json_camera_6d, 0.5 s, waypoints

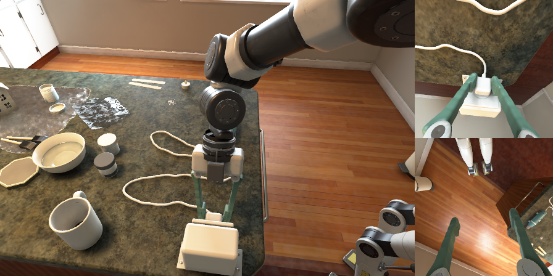R 574 -357 578, 0 72 70, -79 43 -44, 124. L 16 174 540, -4 93 36, 99 9 -11, 34. Camera 556, 0 -72 -70
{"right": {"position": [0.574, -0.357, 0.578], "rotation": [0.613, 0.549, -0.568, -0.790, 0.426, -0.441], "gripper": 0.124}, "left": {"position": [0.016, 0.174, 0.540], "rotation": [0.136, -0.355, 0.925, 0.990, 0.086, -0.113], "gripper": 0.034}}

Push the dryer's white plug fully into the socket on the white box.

{"right": {"position": [0.573, -0.355, 0.575], "rotation": [0.613, 0.551, -0.566, -0.790, 0.428, -0.440], "gripper": 0.124}, "left": {"position": [0.013, 0.189, 0.524], "rotation": [0.130, -0.339, 0.932, 0.990, 0.087, -0.107], "gripper": 0.000}}
